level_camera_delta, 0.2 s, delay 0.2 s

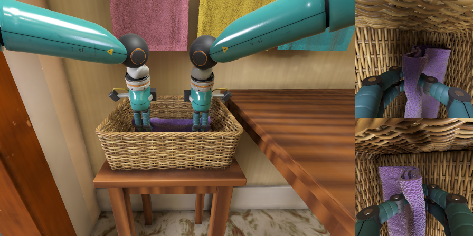R 66 236 477, 1 94 34, 2 34 -94, 4, tips 0 -11 143, 12 9 145, -12 10 145. L -99 234 473, 0 94 34, 0 -34 94, 3, tips 0 11 143, 12 -9 145, -12 -9 146. Base. Head 0 24. Camera 956, 0 41 91, 100 0 0

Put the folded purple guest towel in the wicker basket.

R501511477495500500496t500520490i500484493m500483492 L500510477494500500497t500481490i500516492m500518491 B500500500
